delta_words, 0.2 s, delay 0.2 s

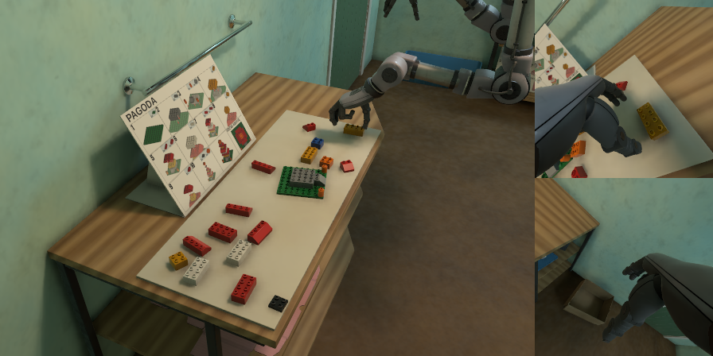R 513 590 1861, 3 100 9, -91 -1 41, 96, tips 15 -12 123, 26 105 124, 5 106 125, -16 106 122, -40 102 103. L 261 762 1338, 0 100 0, 94 0 -35, 79, tips 15 1 124, 25 -94 125, 5 -94 125, -11 -40 66, -27 -38 59. Base. Camera 1583, 0 59 81, 100 0 0

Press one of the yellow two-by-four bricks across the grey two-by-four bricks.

R left 1 near 1 tipaway 0t500500500i500500500m500500500r500500500 L left 1 near 2 tipaway 0 open 1t500500500i500499500m500499500r500500500l500500500 B491463500
